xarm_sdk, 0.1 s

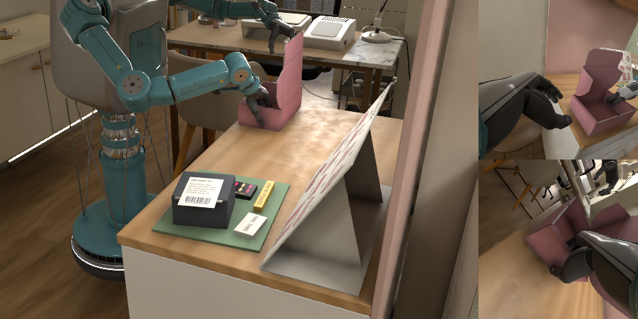R 595 -100 843, 30 -2 -95, 3 100 -2, 6, tips 16 40 122, 21 60 124, 4 61 124. L 532 234 967, 7 -78 -62, -99 1 -13, 41, tips 15 -19 125, 21 -75 126, 5 -74 125. Base. Camera 1071 -1476 1486, -33 82 -47, 93 38 1
right.set_servo_cartesian([595.2, -99.8, 843.0, -179.0, 17.3, 178.6])
right.set_gripper_position(52)
right.move_thumb(16.1, 39.8, 121.6)
right.move_index(21.1, 60.2, 123.7)
right.move_middle(4.0, 61.2, 124.2)
left.set_servo_cartesian([531.9, 234.4, 967.2, -168.6, -50.4, -99.7])
left.set_gripper_position(361)
left.move_thumb(15.0, -18.7, 124.6)
left.move_index(20.7, -74.6, 125.9)
left.move_middle(4.6, -74.3, 125.4)
base.move(0.0, 0.0, 0.0)

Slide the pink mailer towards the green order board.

right.set_servo_cartesian([595.9, -101.2, 841.4, -180.4, 21.8, 179.7])
right.set_gripper_position(0)
right.move_thumb(17.0, 45.7, 119.4)
right.move_index(20.9, 55.5, 122.3)
right.move_middle(4.0, 57.5, 123.3)
left.set_servo_cartesian([519.3, 243.6, 968.0, -167.5, -49.5, -99.5])
left.set_gripper_position(362)
left.move_thumb(14.9, -18.9, 124.5)
left.move_middle(4.6, -74.9, 125.1)
base.move(0.1, 0.0, 0.0)
